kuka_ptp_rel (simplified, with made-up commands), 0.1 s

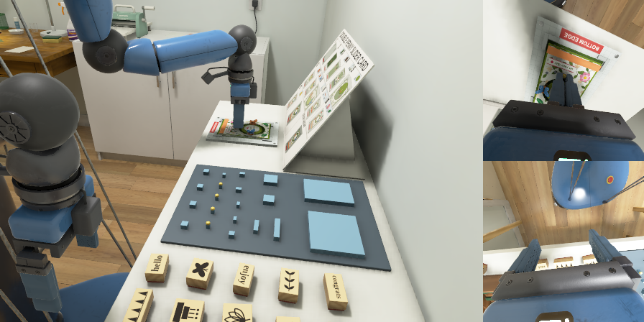R joints 0 -30 130 0 -105 0, 230 -216 869, -8 0 -100, 0 100 0, 94. L joints 23 2 97 0 -99 -17, 419 358 833, 0 0 -100, -10 100 0, 6. Torso joints 741. Base. Camera 461 -508 1226, -3 86 -52, 100 6 4

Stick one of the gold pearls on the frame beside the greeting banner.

L: PTP_REL {A1 0.02, A2 -0.04, A3 -0.31, A4 0.00, A5 0.36, A6 -0.02}
L: GRIP(0.0)
